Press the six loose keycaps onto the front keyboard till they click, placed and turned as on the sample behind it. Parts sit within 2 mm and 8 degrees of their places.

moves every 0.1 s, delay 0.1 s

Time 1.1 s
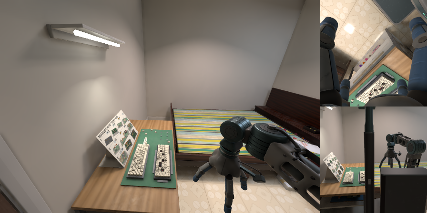C522 R561615328500600500401500517160t500407658i593500658m500593658r407500658e583558261 E510523

hold
E490510
E467535
E436568
E409597
E395611
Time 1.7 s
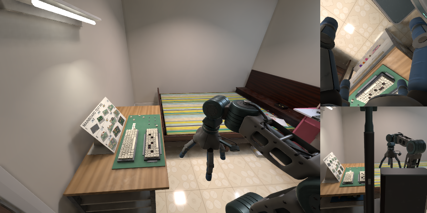C532 R543611338500600500400500500160t500407658i593500658m500593658r407500658e576555276 E500533

E399606
E421583
hold
hold
hold
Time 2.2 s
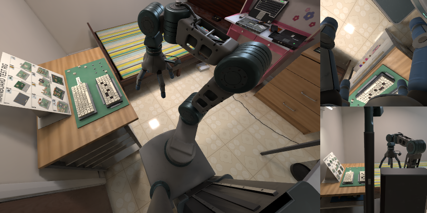C559 R493603352500600500410500457160t500407658i593500658m500593658r407500658e549546309 E475559

hold
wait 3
B500500499
B498500493
B496500482
B494500469
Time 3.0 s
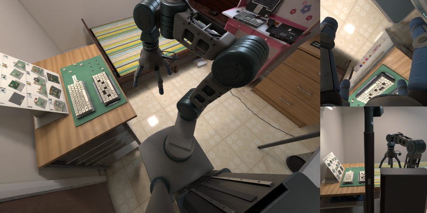C559 R491603352500600500410500456160t500407658i593500658m500593658r407500658e548546310 E474560

R501500500 B492500459
B489500450
R501500500 B487501442
B486501435
B485501430
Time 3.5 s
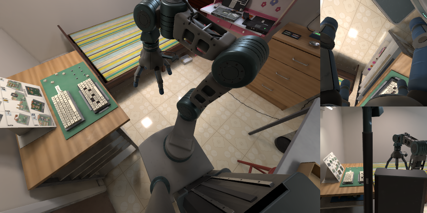C559 R491602352500600500410500456160t500407658i593500658m500593658r407500658e550546309 E474560

B484501427
B484501423
B484501422
B483501423
B484501426
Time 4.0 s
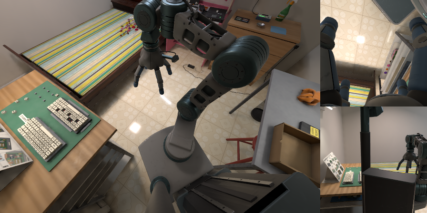C559 R491603352500600500410500456160t500407658i593500658m500593658r407500658e550546308 E474560

B485501430
B486501436
B488501444
B490501452
B491501462
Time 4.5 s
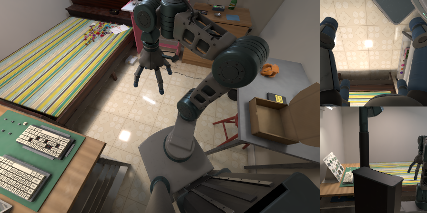C559 R491602352500600500410500456160t500407658i593500658m500593658r407500658e548546310 E474560

B493501472
B496500483
R498500500
B503500501
B507500505
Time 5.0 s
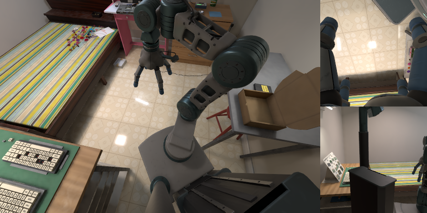C559 R491603352500600500410500456160t500407658i593500658m500593658r407500658e548546310 E474560

R500500501 B512500508
B518501511
B523501514
B527501516
B532501518
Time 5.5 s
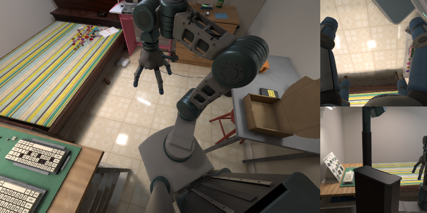C559 R491602352500600500410500456160t500407658i593500658m500593658r407500658e547546312 E474560

R500500500 B537501521
B541501524
B545501527
B549502530
B553502533
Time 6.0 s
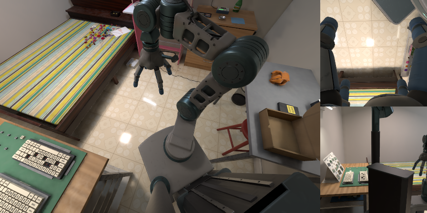C559 R491602352500600500410500456160t500407658i593500658m500593658r407500658e546546313 E474560

R499500500 B556502534
B559502535
B562502538
B564503540
B566503542
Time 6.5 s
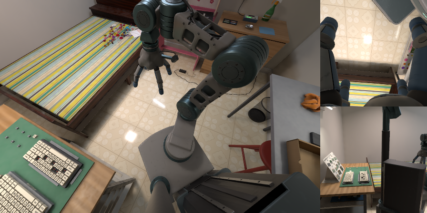C559 R491602352500600500410500456160t500407658i593500658m500593658r407500658e548546310 E474560

B569503541
B571503542
B571503544
B572503544
B573503544
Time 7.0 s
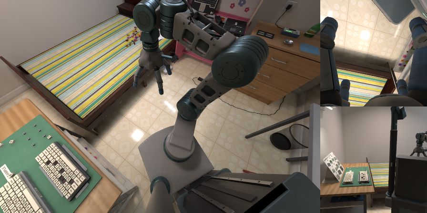C559 R491602352500600500410500456160t500407658i593500658m500593658r407500658e546546314 E474560

B573503545
B572504545
B571504545
B571503542
B570503540
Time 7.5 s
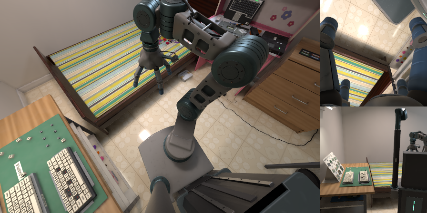C559 R491602352500600500410500456160t500407658i593500658m500593658r407500658e546546314 E474560

B568503541
B565503541
B563503537
B561503536
B558502533
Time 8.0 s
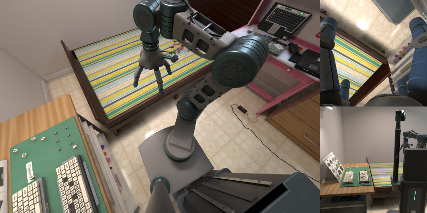C559 R491602352500600500410500456160t500407658i593500658m500593658r407500658e548546310 E474560

B555502531
B551502529
B547501527
B543501523
B539501522
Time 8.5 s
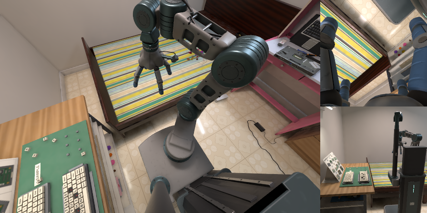C559 R491602352500600500410500456160t500407658i593500658m500593658r407500658e547546312 E474560

R500500500 B535501520
B530501515
B525500512
B520500509
B516500508
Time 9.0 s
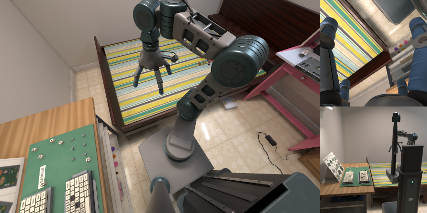C559 R491603352500600500410500456160t500407658i593500658m500593658r407500658e548546310 E474560

B511500507
B505500504
B501500504
B500500509
B501500518
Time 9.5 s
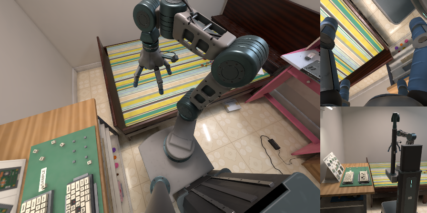C559 R491602352500600500410500456160t500407658i593500658m500593658r407500658e548546310 E474560

R500500500 B501500526
B502500532
B502500538
B503500545
R499500500 B503500551
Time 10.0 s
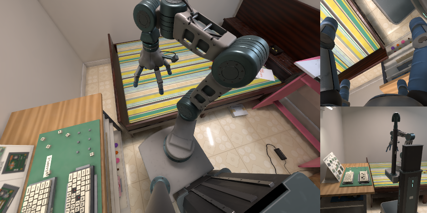C559 R491602352500600500410500456160t500407658i593500658m500593658r407500658e548546310 E474560

B503500556
B503500561
B504500567
B504500571
B505500574
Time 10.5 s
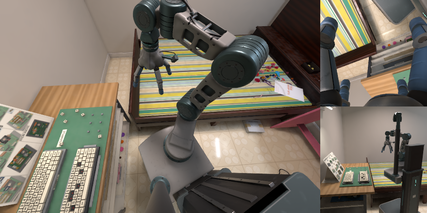C559 R491603352500600500410500456160t500407658i593500658m500593658r407500658e548546310 E474560

B505500577
B504500579
B504501580
R500499499 B505501581
B505501581
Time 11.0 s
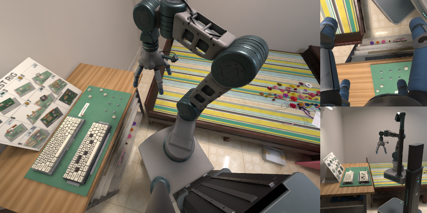C559 R491602352500600500410500456160t500407658i593500658m500593658r407500658e548546310 E474560

B505501580
B504501579
B504501576
B504501573
B504501569
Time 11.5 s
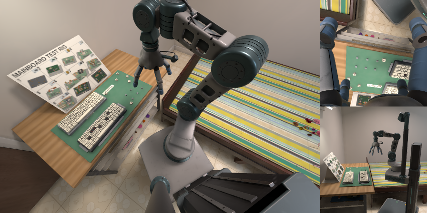C559 R491602352500600500410500456160t500407658i593500658m500593658r407500658e548546310 E474560

B504501565
B504501560
B503501555
B502501548
B502501542
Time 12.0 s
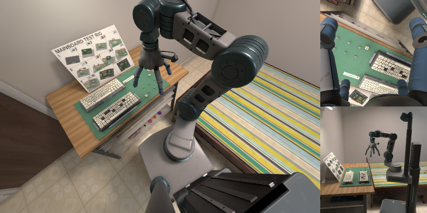C559 R491602352500600500410500456160t500407658i593500658m500593658r407500658e548546310 E474560

B502501535
B501501528
R501500500 B501501521
B501501514
hold
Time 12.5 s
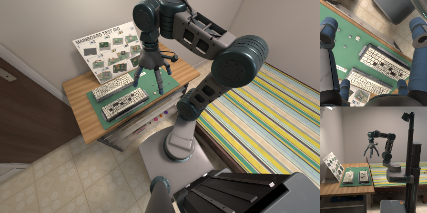C559 R491602352500600500410500456160t500407658i593500658m500593658r407500658e548546310 E474560

hold
hold
Rt500505502i498500501m500498501r502500501 B500500500
Rt500533510i488500505m500488505r512500505
Rt500568509i464500511m500464511r536500511
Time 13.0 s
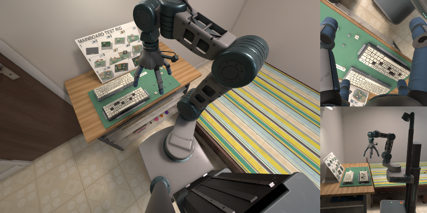C559 R491602352500600500410500456160t500409659i592500658m500592658r408500658e548546310 E474560

Rt500594495i439500509m500439509r561500509
Rt500594472i440500504m500440504r560500504
Rt500561473i461500500m500461500r539500500
hold
Rt500504497i499500500m500498500r501500500
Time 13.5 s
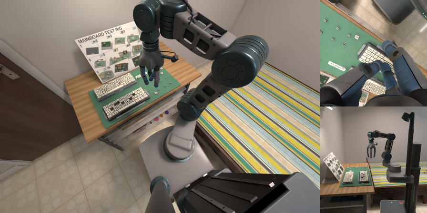C559 R491602352500600500410500456000t500522648i528500668m500533668r472500668e548546310 E474560

Rt500498501i492500494m500489494r508500494
Rt500488506i495500482m500488481r505500482
Rt500481509i494500465m500489463r506500465
Rt500482508i497500462m500490459r503500462
Ri502500472m500494469r498500472
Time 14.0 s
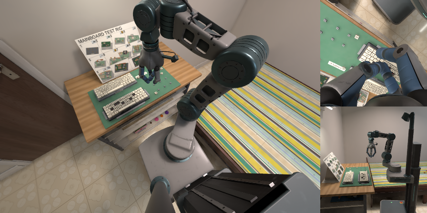C559 R491602352500600500410500456000t500514651i519500653m500528657r481500653e548546310 E474560

Rt500494502i502500488m500500487r498500488
Rt500496501i504500497m500503496r496500497
Rt500498501i502500498m500501497r498500498
Rt500489501m500495502
Ri500500498m500494502r500500498
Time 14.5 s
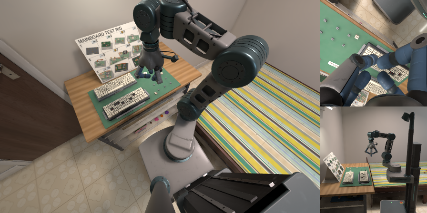C559 R491602352500600500410500456003t500499657i521500627m500522626r479500627e548546310 E474560

Rt500490500m500494502
Rt500490499m500494502
Rt500490499m500494502
Rt500492500m500494502
Rm500494501
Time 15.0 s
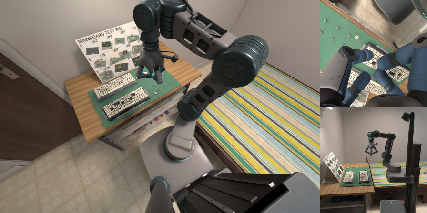C559 R491602352500600500410500456011t500483657i521500625m500513630r479500625e548546310 E474560

Rm500494501
Rm500494501
Rm500493501
Rm500493501
Rm500495501
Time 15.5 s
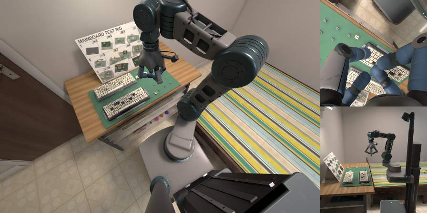C559 R491602352500600500410500456006t500480658i521500625m500505631r479500625e548546310 E474560

Rm500498503
R499500501500501500500m500501504
R498500504500502500500m500502505
R494501510500506500500m500502505e488501500
R489504519500511500500m500503505e474503497
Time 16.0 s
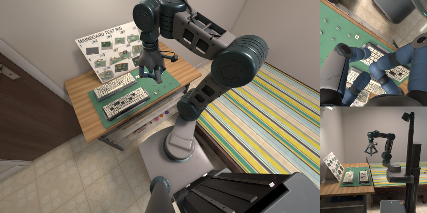C559 R490602353500600500409500458003t500480658i521500625m500502636r479500625e546546311 E474560

R483510527500516500500m500503505e464502499
R479519533500520500500m500503505e462498509
R478528537501523500500m500503505
R478536540501523500500m500503505
R477539540501523500500m500503505
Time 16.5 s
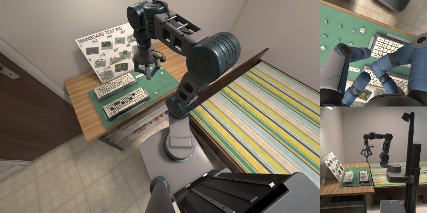C559 R482611367500600499401500487007t500480658i521500625m500506643r479500625e531545315 E474560

R476540540501524500500m500504505
R476540540501524500500m500504505
R477540540501523500500m500505505
R477540540502523500500m500505504
R477541540502524500500m500505504
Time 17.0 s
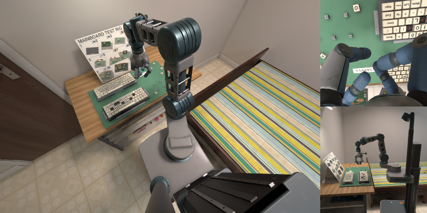C559 R468634391501600498406501533013t500480658i521500625m500512651r479500625e507548338 E474560

R477539538502523501500m500505504
R479535535501520501500m500504504
R484528528501516501500m500504504
R490519518501511500500m500503502
R495509509502506500500
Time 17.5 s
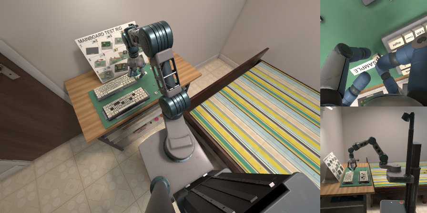C559 R458652408500600499423501564020t500480658i521500625m500519657r479500625e494558354 E474560

hold
hold
hold
R499503501
R498506501
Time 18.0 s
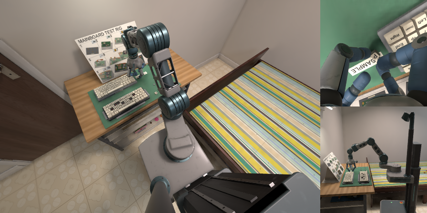C559 R457653409500600500425500566021t500480658i521500625m500520657r479500625e493558354 E474560

R498508500
R499507500500501501500
R500504500
R500502500500500500500
hold
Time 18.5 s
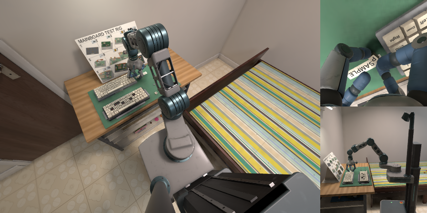C559 R457656409500600500426500567021t500480658i521500625m500520657r479500625e492559355 E474560

hold
hold
Rt500504500m500496500
hold
Rm500496500
hold
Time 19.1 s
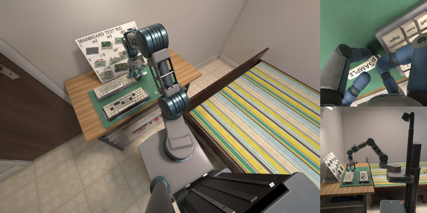C559 R456657409500600500425500567016t500483658i521500625m500518657r479500625e492559355 E474560

hold
hold
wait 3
R500498500
R500494500
R500486497500501500500
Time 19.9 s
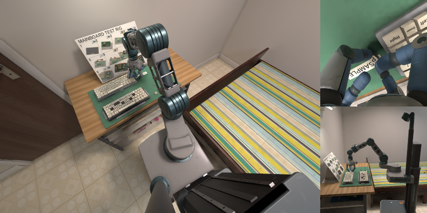C559 R456656409500600500425500567013t500484658i521500625m500516657r479500625e493559355 E474560

R500480490
R499478476500503500500
R498481461500505500500
R498488445499508500500
R497495434499509500500
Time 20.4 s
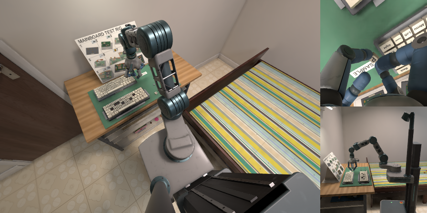C559 R456647400500600501429499570013t500484658i521500625m500516657r479500625e496553346 E474560

R497500433499509500500
R498502438499508499500
R498505454499506499500
R498508469499504500500
R499507484499502500500
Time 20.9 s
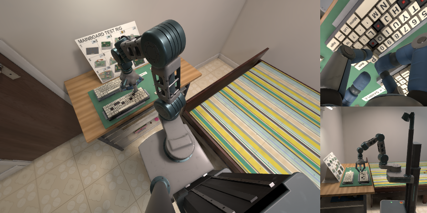C559 R455647367500600501440499580013t500484658i521500625m500516657r479500625e503545326 E474560

R500504494
hold
R500501501
hold
hold
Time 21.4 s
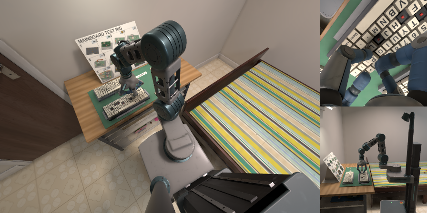C559 R455649364500600500441500581013t500484658i521500625m500516657r479500625e502545326 E474560

R500500500t500496500m500504500
hold
hold
hold
hold
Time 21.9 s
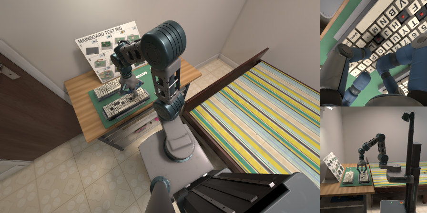C559 R455649364500600500441500581021t500480658i521500625m500520657r479500625e502545326 E474560

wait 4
R499498501501500501500
R498497503502500502500
R496497506505500503500
R495498508506500504500
R495498506506500504500
